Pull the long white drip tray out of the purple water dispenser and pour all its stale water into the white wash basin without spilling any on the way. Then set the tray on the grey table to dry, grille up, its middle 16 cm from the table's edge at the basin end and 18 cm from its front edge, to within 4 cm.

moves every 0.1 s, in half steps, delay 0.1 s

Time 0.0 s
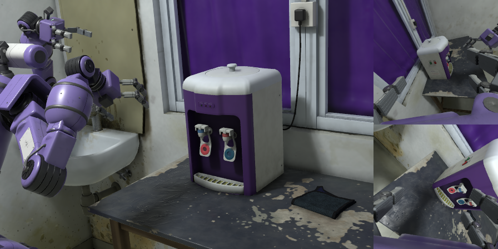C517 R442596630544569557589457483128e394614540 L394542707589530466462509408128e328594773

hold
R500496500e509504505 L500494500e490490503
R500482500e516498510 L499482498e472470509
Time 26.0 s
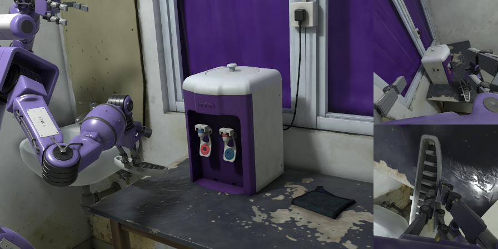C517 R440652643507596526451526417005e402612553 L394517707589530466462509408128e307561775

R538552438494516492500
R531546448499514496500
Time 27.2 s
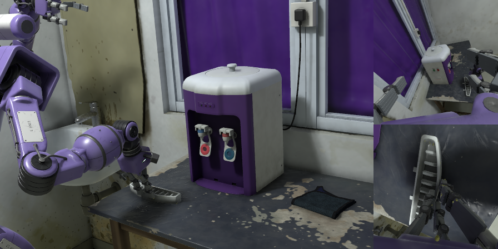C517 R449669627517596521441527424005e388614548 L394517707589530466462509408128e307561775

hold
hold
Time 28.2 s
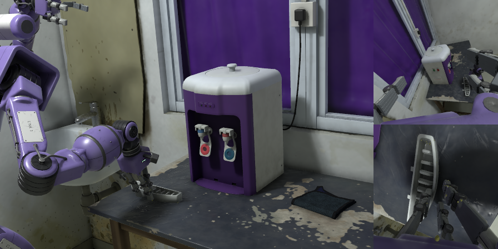C517 R449669627517596521441527424020e388614548 L394517707589530466462509408128e307561775

R502502499502500503500
R502504499506500508500
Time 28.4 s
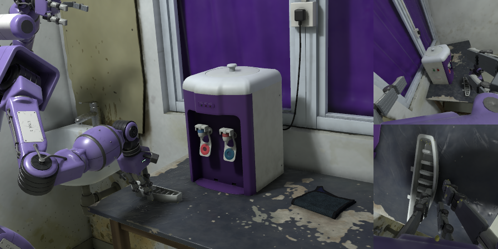C517 R449669627516596521441527424020e388614548 L394517707589530466462509408128e307561775

R502504499509500511500
R502504499511500517500
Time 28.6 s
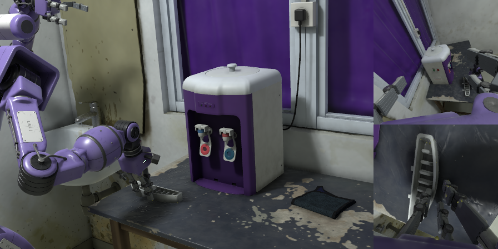C517 R449669627514596524440527424020e388614548 L394517707589530466462509408128e307561775

R500502497512500519500
R502498496512500519500
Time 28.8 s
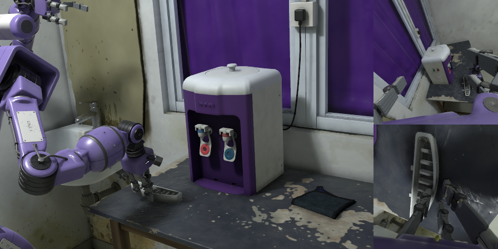C517 R449669627506595529439527426020e388614548 L394517707589530466462509408128e307561775

R501488492510500515500
R501474489506500508500
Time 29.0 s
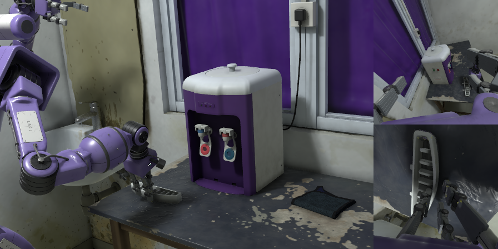C517 R449668626501595533437526427020e388614548 L394517707589530466462509408128e307561775

R501462489
R501452492
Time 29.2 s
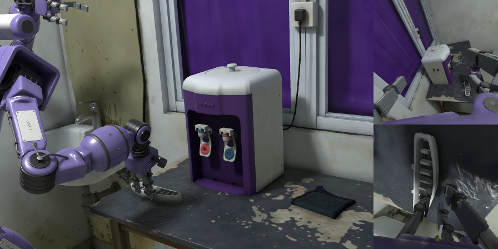C517 R449665625499594534437526427020e388613547 L394517707589530466462509408128e307561775

R501442494500500500540
R500434497500500500540
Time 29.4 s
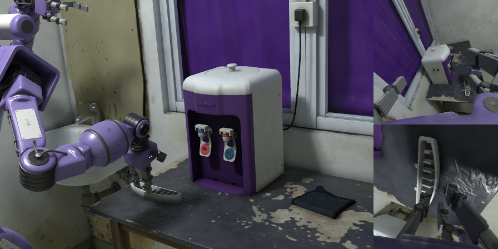C517 R450659624499594534437526427020e389611546 L394517707589530466462509408128e307561775

R500434500500500500540
R500438500500500500540
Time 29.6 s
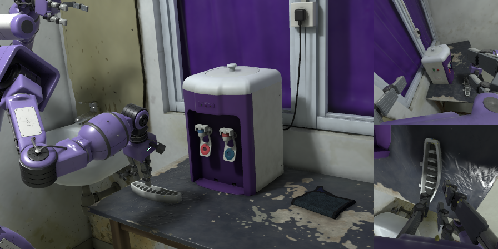C517 R449649624500594534437526427020e391606544 L394517707589530466462509408128e307561775

R500452500500500500540
R500472500498500501540
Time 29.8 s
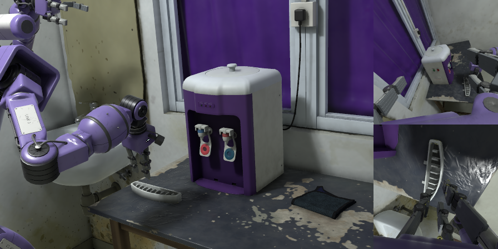C517 R449644624500594534437526427020e393604544 L394517707589530466462509408128e307561775

R500488500500500503540
R500496500501500502540
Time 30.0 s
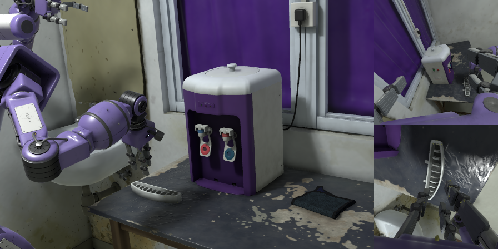C517 R449642624499594534437526427037e394604544 L394517707589530466462509408128e307561775

R500500500500500500540
R500502500500500500540
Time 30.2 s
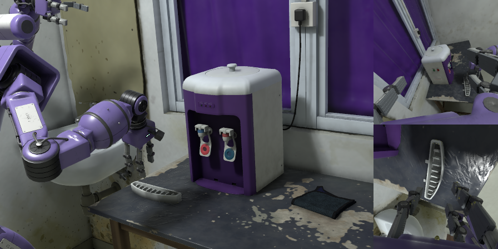C517 R449642624499594534436526427060e394603544 L394517707589530466462509408128e307561775

R500502500500500500540
R500500500500500500540
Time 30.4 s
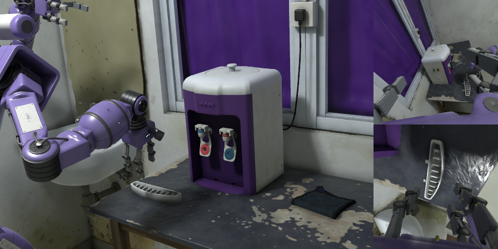C517 R449642624499594534436526427079e394603544 L394517707589530466462509408128e307561775

R500500500500500500540
hold
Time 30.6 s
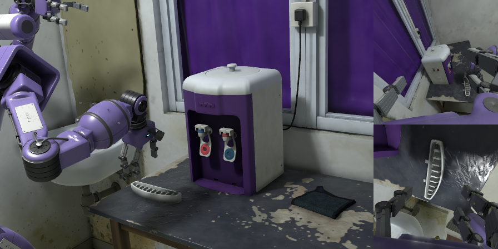C517 R449642624499594534436526427100e394603544 L394517707589530466462509408128e307561775

hold
hold
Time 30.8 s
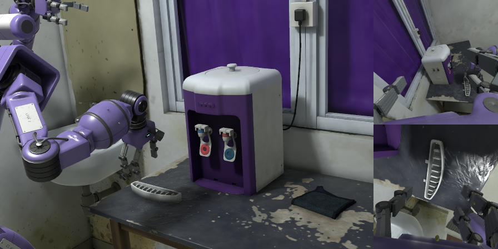C517 R449642624499594534436526427110e394603544 L394517707589530466462509408128e307561775

hold
hold
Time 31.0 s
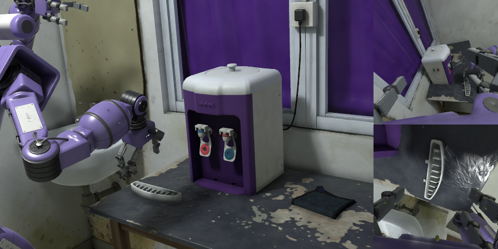C517 R449642624499594534436526427128e394603544 L394517707589530466462509408128e307561775

hold
hold
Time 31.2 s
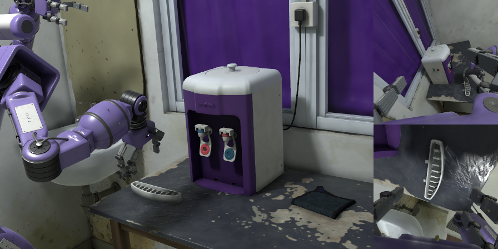C517 R449642624499594534436526427128e394603544 L394517707589530466462509408128e307561775

hold
hold
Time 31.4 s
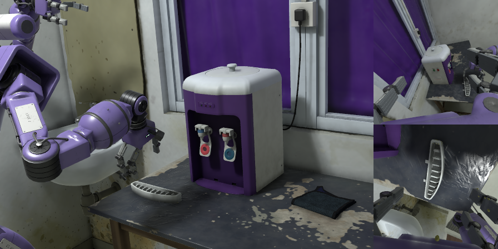C517 R449642624499594534436526427128e394603544 L394517707589530466462509408128e307561775

hold
hold
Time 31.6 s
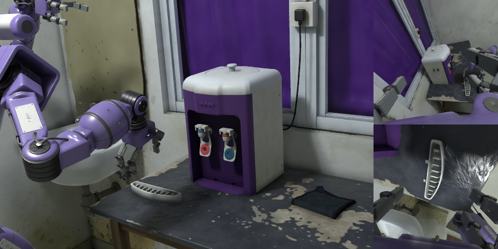C517 R449642624499594534436526427128e394603544 L394517707589530466462509408128e307561775

hold
hold
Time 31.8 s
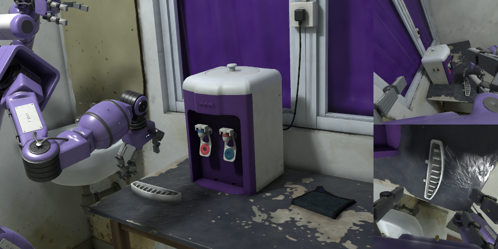C517 R449642624499594534436526427128e394603544 L394517707589530466462509408128e307561775

hold
hold
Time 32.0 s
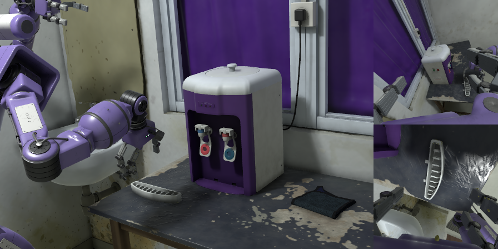C517 R449642624499594534436526427128e394603544 L394517707589530466462509408128e307561775

done
